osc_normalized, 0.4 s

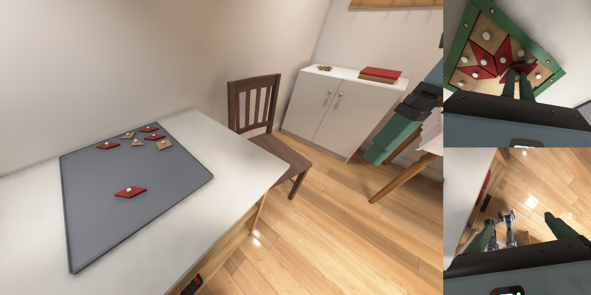R 386 -277 275, 0 0 -100, 0 -100 0, 110. L 330 721 60, 0 -1 -100, 96 -28 0, 11. Base. Head 0 41. Camera 233 1 421, 75 1 -66, 1 -100 0

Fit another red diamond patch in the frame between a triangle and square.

[0.000, 0.000, 0.000, 0.000, 0.000, 0.000, -1.00, -0.001, 0.004, -0.024, 0.000, 0.000, 0.000, 1.00, 0.000, 0.000, 0.000, 0.000, 0.000]
